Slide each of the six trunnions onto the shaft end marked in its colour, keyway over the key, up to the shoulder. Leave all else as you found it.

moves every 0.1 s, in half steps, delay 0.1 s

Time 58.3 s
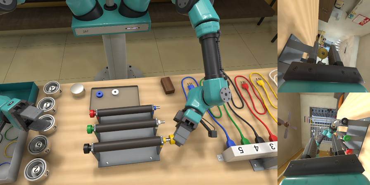C556 R430623306594489469503596474044 L534645295444515419502402480031

L490500499
L492500500
L494500500
hold
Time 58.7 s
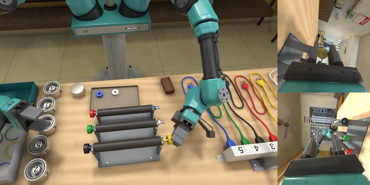C556 R430623306594489469503596474044 L533645295444515419502402481031

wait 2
L496500500
L494500500
L490500499
L488500499
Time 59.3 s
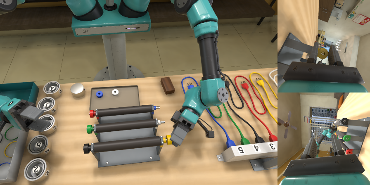C556 R430623306594489469503596474044 L532645295444515419502402481031

L490500499
L492500500
hold
hold
L494500500500502500513
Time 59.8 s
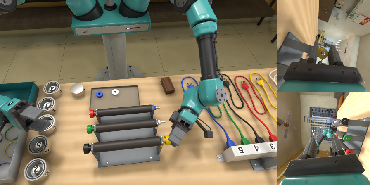C556 R430623306594489469503596474044 L531645295444515419502402480031

R500500500
hold
hold
R500500500 L502500500
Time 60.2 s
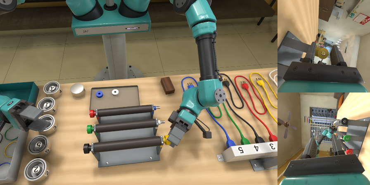C556 R430623306594489468503596474044 L529645295443515419502402480044

hold
R500500500 L502500500
hold
hold
L516498505
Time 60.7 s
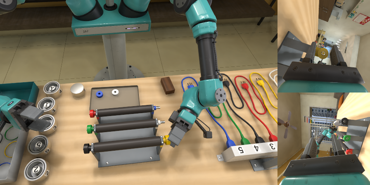C556 R430623306594489469503596474044 L530645295443515419502402480044

L531494514502498500505
L538476526506492502500
L530460538512486503500
L505458544518480501500
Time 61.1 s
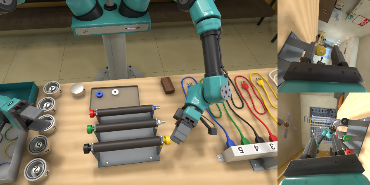C556 R430623306594489469503596474044 L535643298445516418504402479049

L477468551524476501500
L454476557530476502500
R502500500 L442486561532480500500
L428492564532482498500
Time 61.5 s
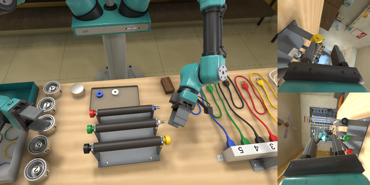C556 R430623306594489469503596474044 L532635309460530414510408463049

L424498564532484496500
L418502563534486494500
L414508563534488494500
L412512563533490492500
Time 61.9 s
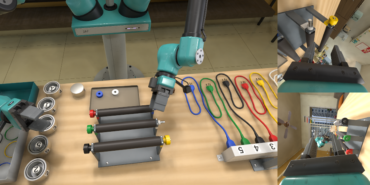C556 R430623306594489469503596474044 L516634324472552420513419443049

L412516563533492490500
L410520563535494490500
L410524563535496490500
L410528563535498490500
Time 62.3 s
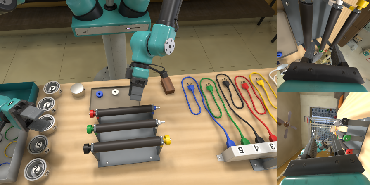C556 R430623306594489469503596474044 L497637337481573434513435425049

L410532559537498490500
L417536555537498490500
L421540553535498490500
L427546550537498490500
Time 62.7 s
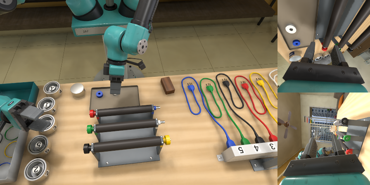C556 R430623306594489469503596474044 L478644351489589456510457410049

L433550546537498492500
L441556541537498492500
L450564535537496492500
L466560524530496496500
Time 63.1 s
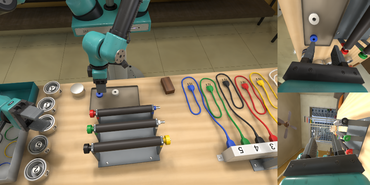C556 R430623306594489469503596474044 L463655361497598482509482402049

L481552515522496497500
L492538506512496499500
L496524504506498498500
L500510500
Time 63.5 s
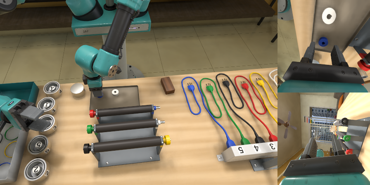C556 R430623306594489469503596474044 L458666365500600499512499401049

hold
hold
hold
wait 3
L500510500500500500492
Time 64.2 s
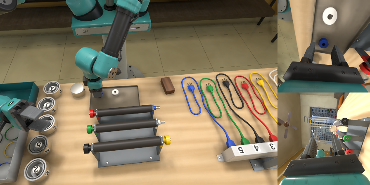C556 R430623306594489469503596474044 L458667365500600500513500401049

L500522502
L500528502
L500524500
L500520498
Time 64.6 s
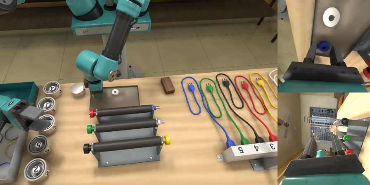C556 R430623306594489469503596474044 L458672365500600500512500401041

L500514500
L500508500
L500502500
hold
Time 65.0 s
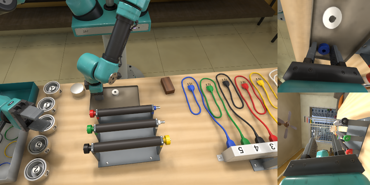C556 R430623306594489469503596474044 L458675365500600500513500401041

L500498500500500500460
L500500500
hold
hold
hold
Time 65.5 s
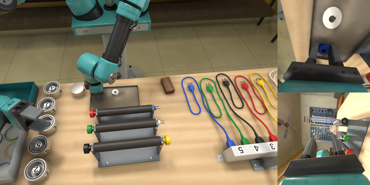C556 R430623306594489469503596474044 L458674365500600500513500401031

hold
L500486500
L500476500500506500500
L500480500500540500500
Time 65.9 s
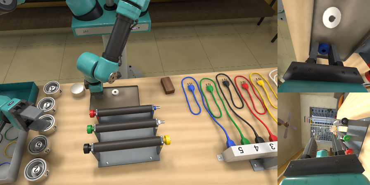C556 R430623306594489469503596474044 L458672365500600500512500401031

L500494500500574500500
L500500500500588500500
L500500500500594500500
L500500500500592500500
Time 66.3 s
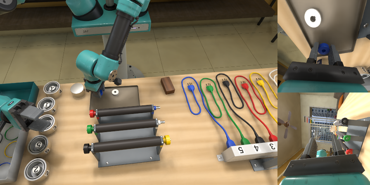C556 R430623306594489469503596474044 L458671365500600500458500409031

L500500500500590500500
L500500500500592500500
L500500500500590500500
L500500500500592500500
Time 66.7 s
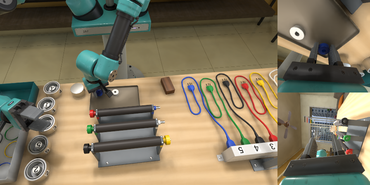C556 R430623306594489469503596474044 L458671365500600500409500457031

L500502500500588500500
L500510500500554500500
L500516500500516500500
L500516500
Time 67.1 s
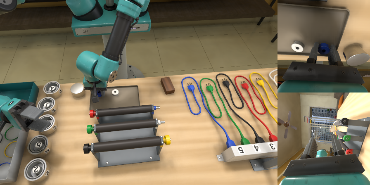C556 R430623306594489469503596474044 L458672365500600500400500506031

L500512500500502500510
hold
hold
L500500500
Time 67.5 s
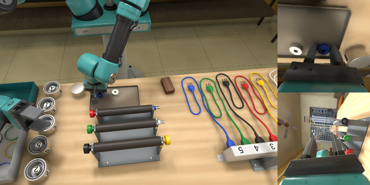C556 R430623306594489469503596474044 L458674365500600500400500508041

hold
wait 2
L500484498494498496500
L502470498487498491500
L502472498479496485500
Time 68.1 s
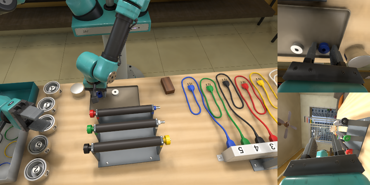C556 R430623306594489469503596474044 L458672365502600497400503507041

L504484498475496480500
L504486496473496480500
L502486494471496482508
L500488494469496486500
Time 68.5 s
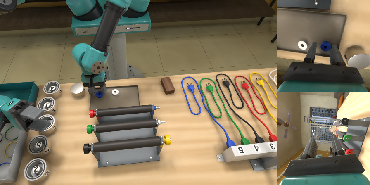C556 R430623306594489469503596474044 L459668364516596478401516502041

L502488494467498488500
L502488496467500490500
L500488496466502494500
L498488496466504500500
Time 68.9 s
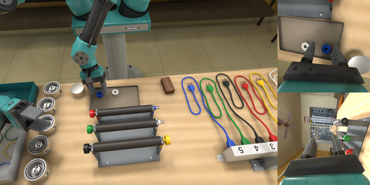C556 R430623306594489469503596474044 L460666363523587456403523496049

L496488496466506504500
L498490496467508508500
L496492496469510512500
L496494498475512517500
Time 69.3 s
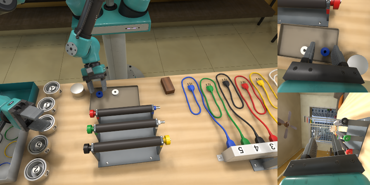C556 R430623306594489469503596474044 L459663362516574434402517496049

L494496500479512519500
L494498500485510519500
L496502500491510515500
L498506502495506510500
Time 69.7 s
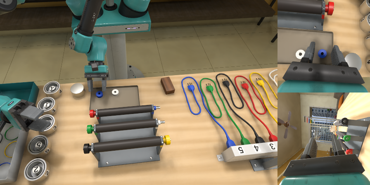C556 R430623306594489469503596474044 L458663362499565424400503503049

L500508502
hold
hold
hold
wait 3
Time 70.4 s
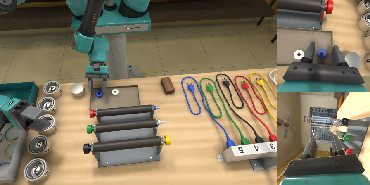C556 R430623306594489469503596474044 L458664362496564423400500505049

hold
L500512498500500500492
L500522498
L500526500
L500524502
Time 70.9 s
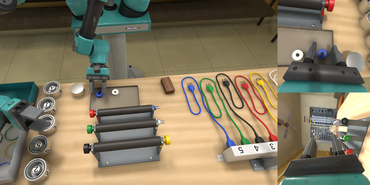C556 R430623306594489469503596474044 L458667362496564423400500505041

L500520500500502500500
L500514500
L500508500
hold
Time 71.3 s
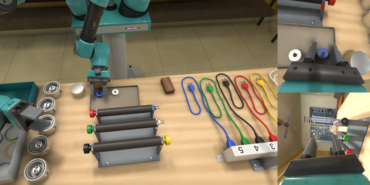C556 R430623306594489469503596474044 L458671362496564423400500506041

hold
L500500500500500500460
hold
hold
hold
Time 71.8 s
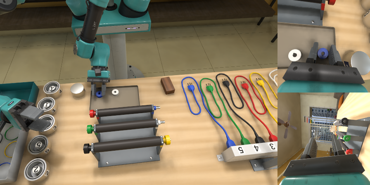C556 R430623306594489469503596474044 L458671362496564423400500506032

hold
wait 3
L510476499504496508500
L524452497509492515500
L538452496515488521500
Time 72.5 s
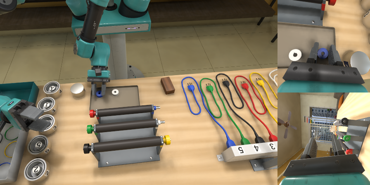C556 R430623306594489469503596474044 L459669362495565424400498505031

L551462493519484525500
L557472491519482525500
L561478492516482527500
L563482492516484529500
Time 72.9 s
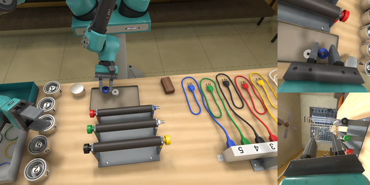C556 R430623306594489469503596474044 L469660361492573432402481492031

L563486490516484529500
L565490490516482529500
L563492490514482529500
L563492488512484529500
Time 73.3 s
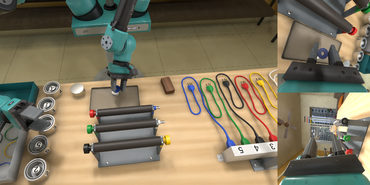C556 R430623306594489469503596474044 L483657359483578440411462475031

L563494488510484531500
L565494488510482531500
L567496488508482533500
L565498486506482532500
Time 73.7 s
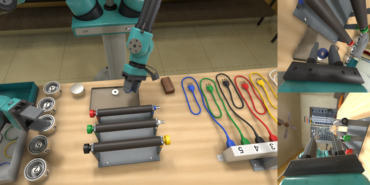C556 R430623306594489469503596474044 L497655356473578443426446460031

L561498486504484532500
L565496484502484534500
L563498484502484532500
L563500482500484532500
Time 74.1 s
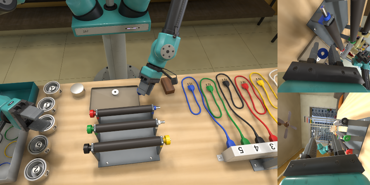C556 R430623306594489469503596474044 L511655353462572442448431449031

L559502484498486534500
L557500481496486534500
L553502481496486534500
L549504479494486534500
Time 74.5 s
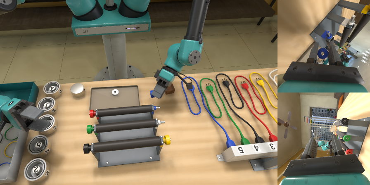C556 R430623306594489469503596474044 L524655349452560437473421445031

L541504478492488534500
L529502482490492529500
L515504485493494522500
L505504488495496516500
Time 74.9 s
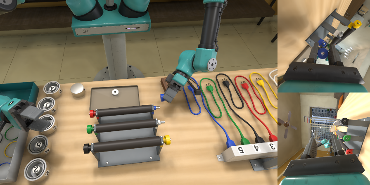C556 R430623306594489469503596474044 L533655344444544430498415448031

L498504492
L498502496498500504500
hold
hold
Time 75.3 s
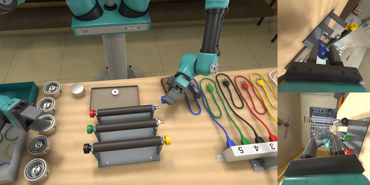C556 R430623306594489469503596474044 L533656342442538428505413450031

hold
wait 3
L501508488
L501518478498500498500
L500522474
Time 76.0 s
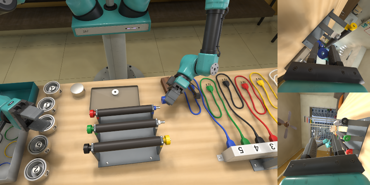C556 R430623306594489469503596474044 L533657341442538428505413450031

L498518474498500500500
L493510484
L488506493
L490500495
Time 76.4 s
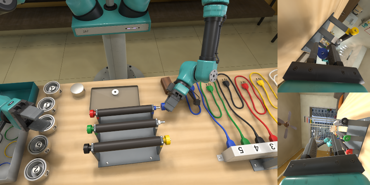C556 R430623306594489469503596474044 L532661336442537427505413452031

L490500497
L488500499
L488500499
L490500499
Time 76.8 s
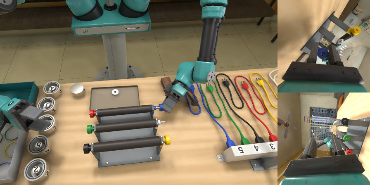C556 R430623306594489469503596474044 L530661336443537427505413452031

L492500500
hold
hold
hold
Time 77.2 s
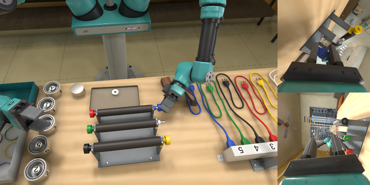C556 R430623306594489469503596474044 L529661336443537427505413452031

L496500500
L492500500
L490500499
L488500499
L488500499500500500500
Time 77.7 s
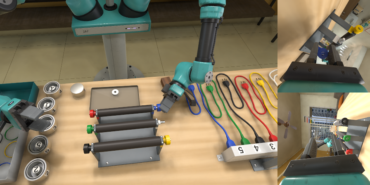C556 R430623306594489469503596474044 L528661335443537427505413452031

L490500499
hold
hold
L494500500500500500513
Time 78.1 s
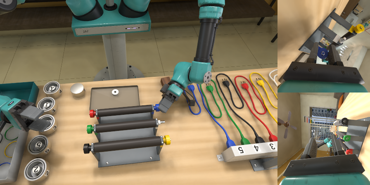C556 R430623306594489469503596474044 L527661335443537427505412452031

hold
hold
hold
R500500500
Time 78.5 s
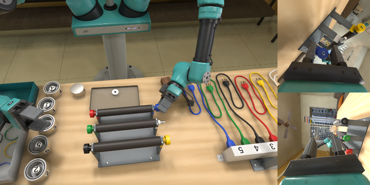C556 R430623306594489468503596474044 L526661335443537427504412452044

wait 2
R500500500
hold
L502500500
L516498505
L527494512500500500505
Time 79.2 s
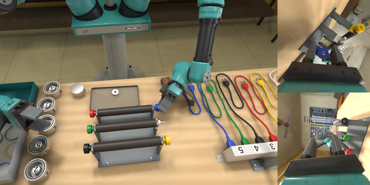C556 R430623306594489469503596474044 L526661335443537427505412452044

L527488518506494494500
L517482521515486489500
R500500500 L493482522521482485500
L472484524523482483500
